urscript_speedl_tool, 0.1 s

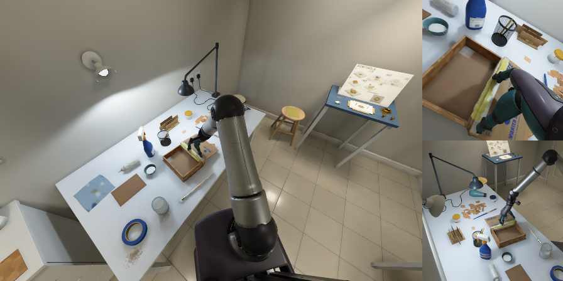R -108 764 557, 1 96 -28, -73 20 65, 96, tips 15 -13 123, 24 105 124, 6 105 125, -10 40 66, -21 39 59. Base. Camera 849, 0 76 65, 100 0 0

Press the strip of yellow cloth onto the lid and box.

speedl(in_tool([0.000, 0.000, 0.000, 0.00, 0.00, 0.00]), a=5)
rq_move(0)
set_thumb([0.000, 0.000, 0.000])
set_index([0.000, 0.000, 0.000])
set_middle([0.000, 0.000, 0.000])
set_ring([0.000, 0.000, 0.000])
set_little([0.000, 0.000, 0.000])
set_base([0.000, 0.000, 0.00])
